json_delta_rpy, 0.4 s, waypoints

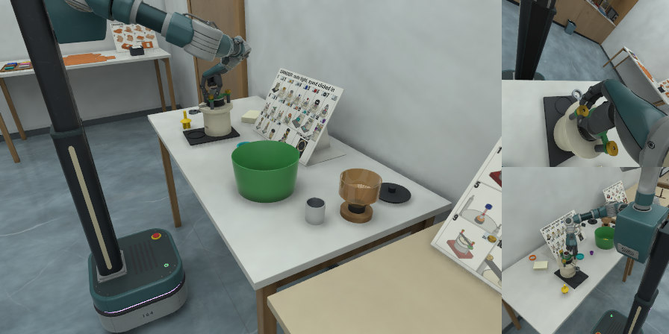R 452 5 941, -10 6 -99, -74 66 11, 18, tips 15 31 123, 24 64 125, 6 64 124, -10 40 60, -21 40 54. Base. Camera 29 -1288 1333, 36 80 -48, 90 -43 -4

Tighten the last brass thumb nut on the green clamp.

{"arm": {"position": {"x": -1.1, "y": -0.4, "z": -0.1}, "rotation": {"roll": 0.1, "pitch": -0.5, "yaw": -45.7}, "grip": 0.04, "thumb": {"thumb_x": 2.0, "thumb_y": 19.0, "thumb_z": -6.0}, "index": {"index_x": -1.9, "index_y": -9.2, "index_z": -2.0}, "middle": {"middle_x": -0.1, "middle_y": -9.2, "middle_z": -2.8}, "ring": {"ring_x": -0.9, "ring_y": 1.8, "ring_z": -3.6}, "little": {"little_x": -0.1, "little_y": 1.1, "little_z": -2.6}}}
